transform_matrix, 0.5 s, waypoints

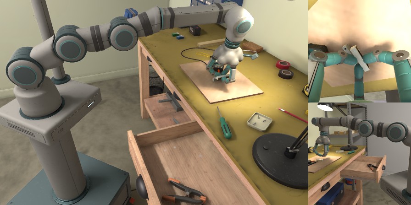R 635 479 215, -10 19 -98, -30 -94 -15, 13, tips 0 -16 160, 17 8 161, -13 5 159. Camera 746 -470 765, -34 72 -61, 90 43 0
matrix: 0.950 -0.296 -0.103 0.635 -0.274 -0.943 0.186 0.479 -0.152 -0.149 -0.977 0.215; gripper: 0.013; thumb: 0.000 -0.016 0.160; index: 0.017 0.008 0.161; middle: -0.013 0.005 0.159

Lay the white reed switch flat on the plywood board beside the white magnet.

matrix: 0.944 -0.317 -0.091 0.639 -0.295 -0.936 0.194 0.484 -0.147 -0.156 -0.977 0.215; gripper: 0.000; thumb: 0.000 -0.012 0.157; index: 0.006 0.003 0.154; middle: -0.008 0.004 0.155
